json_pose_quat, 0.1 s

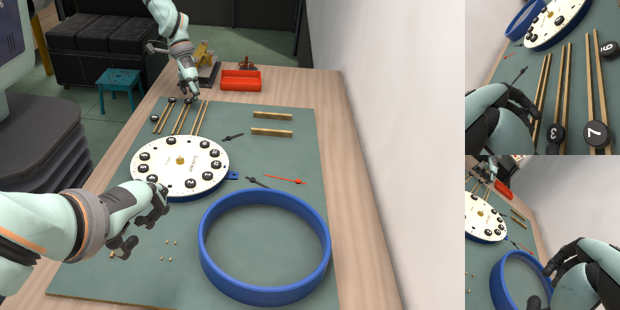R 490 -309 172, 15 27 -95, 45 84 31, 17, tips 14 18 90, 14 60 92, 5 37 62. L 403 296 30, 2 -2 -100, -64 77 -2, 22, tips 14 -15 91, 13 -63 92, 6 -37 63. Base. Camera 621 -597 520, -8 79 -60, 99 12 3
{"right": {"position": [0.490, -0.309, 0.172], "rotation": [0.041, 0.240, 0.958, 0.151], "gripper": 0.017, "thumb": [0.014, 0.018, 0.090], "index": [0.014, 0.060, 0.092], "middle": [0.005, 0.037, 0.062]}, "left": {"position": [0.403, 0.296, 0.030], "rotation": [0.006, -0.341, 0.940, -0.011], "gripper": 0.022, "thumb": [0.014, -0.015, 0.091], "index": [0.013, -0.063, 0.092], "middle": [0.006, -0.037, 0.063]}, "base": [0.000, 0.000, 0.000]}

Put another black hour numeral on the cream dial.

{"right": {"thumb": [0.013, 0.018, 0.090], "index": [0.013, 0.060, 0.092]}, "left": {"position": [0.402, 0.296, 0.029], "rotation": [0.006, -0.343, 0.939, -0.010], "index": [0.014, -0.063, 0.091]}}
